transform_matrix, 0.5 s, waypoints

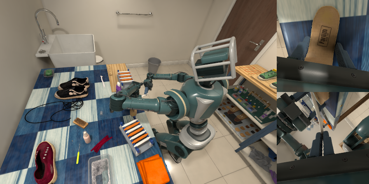R 378 144 813, -69 69 -22, -15 -43 -89, 5. L 330 295 755, -21 14 -97, 56 83 0, 61. Base. Camera -219 695 1594, 57 -45 -69, -54 -84 10
right matrix: 0.705 -0.151 -0.693 0.378 0.583 -0.432 0.688 0.144 -0.403 -0.889 -0.216 0.813; gripper: 0.005
left matrix: -0.804 0.557 -0.210 0.330 0.538 0.830 0.144 0.295 0.255 0.003 -0.967 0.755; gripper: 0.061
base: 0.000 0.000 0.000

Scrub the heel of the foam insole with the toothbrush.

right matrix: 0.724 -0.141 -0.675 0.367 0.562 -0.448 0.696 0.114 -0.400 -0.883 -0.245 0.815; gripper: 0.000
left matrix: -0.805 0.555 -0.210 0.330 0.536 0.832 0.144 0.296 0.255 0.003 -0.967 0.755; gripper: 0.055
